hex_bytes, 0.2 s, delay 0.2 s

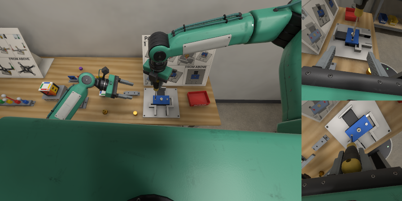R 27 473 327, 0 100 0, 87 0 -49, 33. L -109 543 334, 90 43 0, 0 0 -100, 74. Base. Head 4 63. Camera 674, 0 89 45, 100 0 0

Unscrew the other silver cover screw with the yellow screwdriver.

8028007FC7FE7FFDACFF6800800800800800800542800800800800800
